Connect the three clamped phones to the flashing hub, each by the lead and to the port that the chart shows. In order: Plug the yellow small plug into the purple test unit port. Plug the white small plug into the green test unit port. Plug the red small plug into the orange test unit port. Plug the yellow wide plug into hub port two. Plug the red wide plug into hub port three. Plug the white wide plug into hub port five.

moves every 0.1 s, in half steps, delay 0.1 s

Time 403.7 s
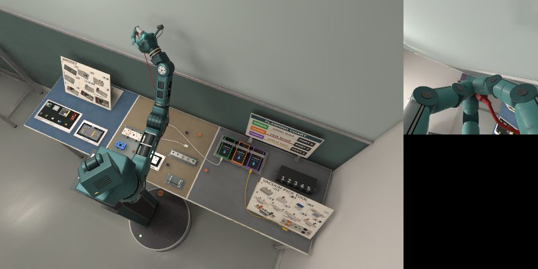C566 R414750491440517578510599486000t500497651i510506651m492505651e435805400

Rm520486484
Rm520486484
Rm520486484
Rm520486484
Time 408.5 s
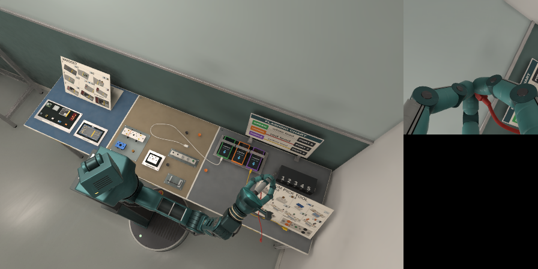C566 R553750313572509569494600494000t500497651i510506651m492505651e485822284

Rm520486484
Rm520486484
Rm520486484 B501500500
Rt500505497m520486484 B508500500
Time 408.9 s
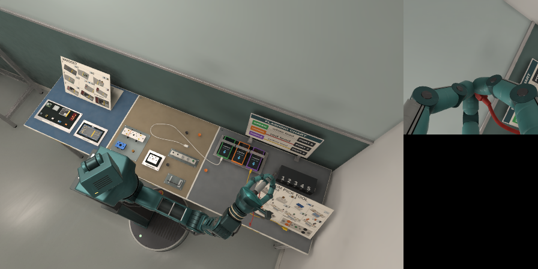C566 R553750314572509569494600494000t500497651i510506651m492505651e485822284

Rm520486484 B520500500
Rm520486484 B533500500
Ri481488486m520486483 B545500500
Ri481488486m520486483 B554500500
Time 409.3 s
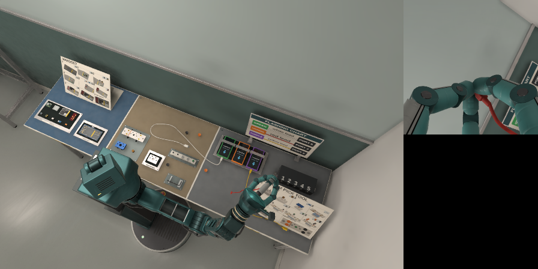C566 R557749312572508569494600494000t500497650i510506651m492505651e492822282

R516506493i481488486m520486483 B560500500
Ri481488486m520486484 B564500500
Ri481488486m520486484 B564500500
Ri481488486m520486484 B560500500
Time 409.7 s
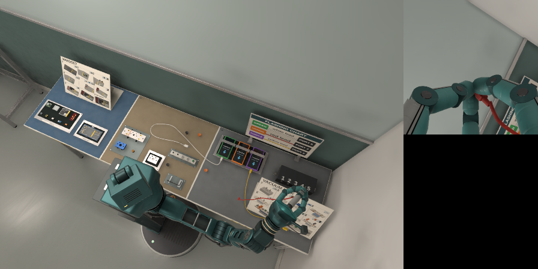C566 R583750301572509569494600494000t500497650i510506651m492505651e515822272

Ri481488486m520486484 B553500500
Ri481488486m520486484 B544500500
Ri481488486m520486484 B533500500
Ri481488486m520486484 B520500500
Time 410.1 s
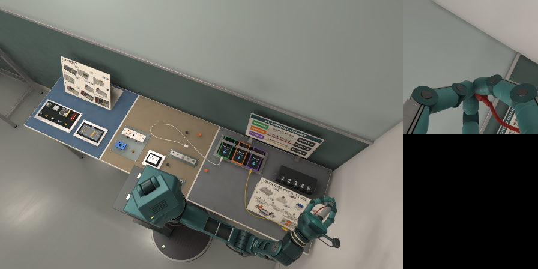C566 R605750292572509569493600494000t500497650i510506651m492505651e536822263

Ri481488486m520486484
Ri481488486m520486484
Ri481488486m520486484
Ri481488486m520486484
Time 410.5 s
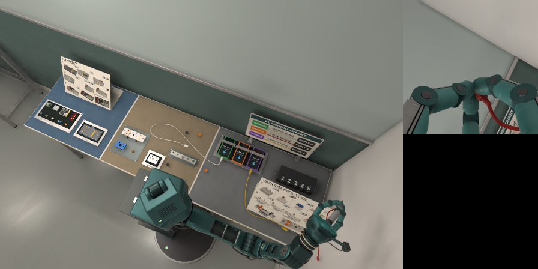C566 R609750290572509569494600494000t500497650i510506651m492505651e541822261

Ri481488486m520486484
Ri481488486m520486484
Ri481488486m520486484
Ri481488486m520486484
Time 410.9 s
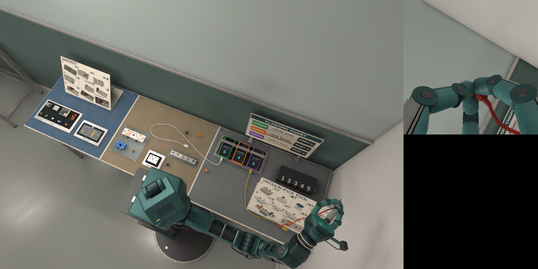C566 R609750290572509569494600494000t500497650i510506651m492505651e541822261

Ri481488486m520486484
Ri481488486m520486484
Ri481488486m520486484
Ri481488486m520486484
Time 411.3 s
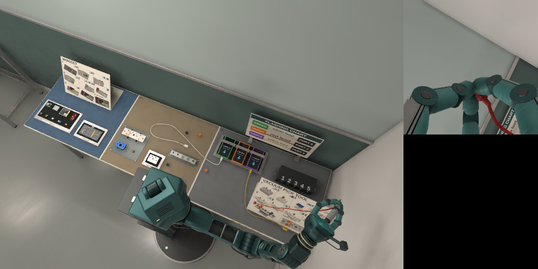C566 R608749291572509569494600494000t500497650i510506651m492505651e541822261

Ri481488486m520486484
Ri481488486m520486484
Ri481488486m520486484
Ri481488486m520486484
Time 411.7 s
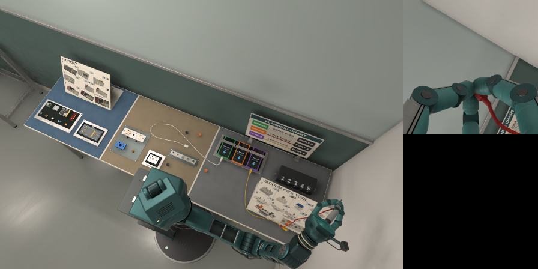C566 R609750290572509569494600494000t500497650i510506651m492505651e541822261

Ri481488486m520486484
Ri481488486m520486484
Ri481488486m520486484
Ri481488486m520486484
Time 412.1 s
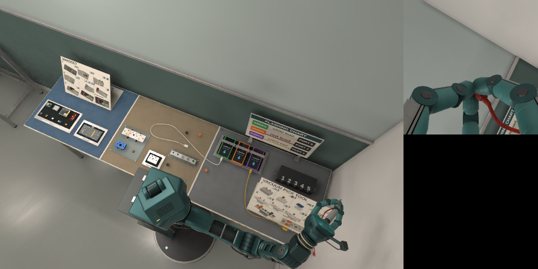C566 R608750291572509569494600494000t500497650i510506651m492505651e541822261

Ri481488486m520486484
Ri481488486m520486484
Ri481488486m520486484
Ri481488486m520486484
